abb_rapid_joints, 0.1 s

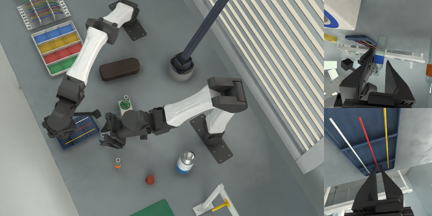R joints 35 57 44 54 99 36, 521 23 20, 43 10 -90, 1 99 12, 16. L joints 24 -4 141 -17 82 -4, 416 117 66, 72 -48 -50, 55 84 -1, 47. Camera 746 647 1702, -32 -29 -90, -83 54 12
T_ROB_R: MoveAbsJ [35.3,57.2,44.1,54.2,99.4,35.6], vmax, fine, tool0;
T_ROB_R: g_MoveTo 15.7;
T_ROB_L: MoveAbsJ [24.2,-3.6,141.4,-17.4,81.9,-4.3], vmax, fine, tool0;
T_ROB_L: g_MoveTo 47.0;

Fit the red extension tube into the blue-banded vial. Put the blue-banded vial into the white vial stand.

T_ROB_R: MoveAbsJ [35.3,57.2,44.3,53.9,99.5,35.6], vmax, fine, tool0;
T_ROB_R: g_MoveTo 0.0;
T_ROB_L: g_MoveTo 31.3;
